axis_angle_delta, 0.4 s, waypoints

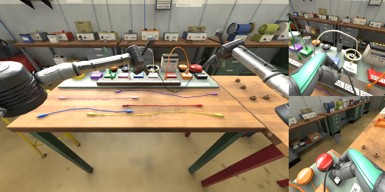R 808 -402 968, 57 33 -75, 41 -91 -9, 1, tips 12 33 125, 18 53 126, 7 45 63, -10 43 56, -22 42 51. L 729 -10 960, 39 -51 -77, -79 -61 0, 1, tips 14 -34 124, 16 -55 126, 7 -44 64, -10 -42 57, -22 -41 52. Base. Head 0 27. Camera 190 0 1220, 77 0 -64, 0 -100 0

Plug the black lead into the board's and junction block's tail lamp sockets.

right position: 0.4 -0.5 -2.3; rotation: 0.72 -0.46 -0.52 4.2; gripper: 0.0; thumb: 0.5 1.7 -0.5; index: 0.1 -1.4 -0.5; middle: 0.0 -0.1 0.1; ring: 0.0 0.0 0.0; little: 0.1 0.0 0.0
left position: 1.0 -0.5 -2.2; rotation: -0.77 -0.64 -0.04 3.9; gripper: 0.0; thumb: 0.2 -0.9 -0.2; index: 0.1 0.8 -0.2; middle: 0.0 -0.1 -0.1; ring: 0.0 0.0 -0.1; little: 0.0 -0.1 -0.1
base: 0.0 0.1 0.0
